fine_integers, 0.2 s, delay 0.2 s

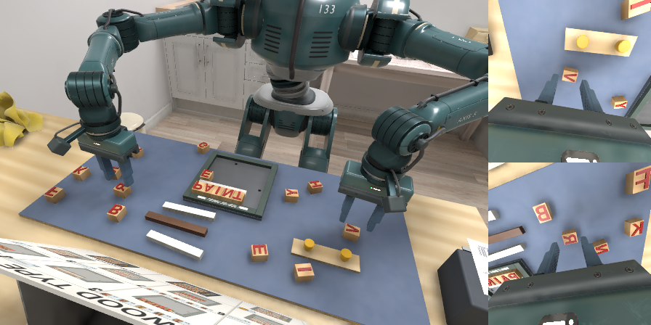R 541 -308 842, -1 -1 -100, -6 -100 1, 42. L 491 213 842, 0 0 -100, -13 -99 0, 42. Base. Camera 894 75 1248, -76 -20 -61, -29 96 5
54068,-30769,84227,31273,-1000,-85,4208,49087,21310,84161,-31345,2016,23,4214,0,0,0

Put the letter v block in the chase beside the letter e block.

54047,-30778,84226,31273,-997,-85,4208,49132,21168,82761,-31345,2011,24,4214,-16,23,1
